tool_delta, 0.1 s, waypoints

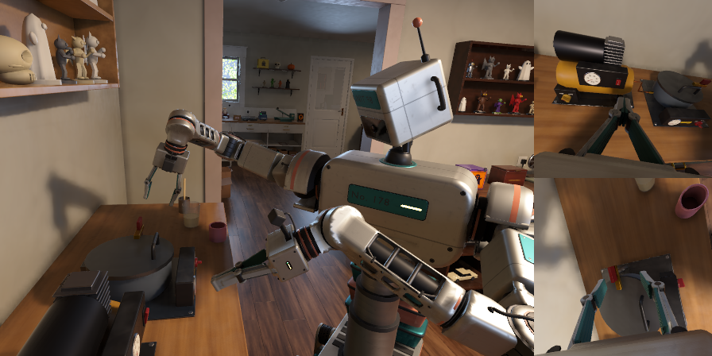R -339 380 1016, -33 93 14, 94 31 14, 72. L -75 389 569, -87 48 -2, -3 -1 100, 0. Camera 1491, 1 28 96, 100 -5 0

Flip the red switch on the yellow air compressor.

R500500500500500500500 L503491567504498498501
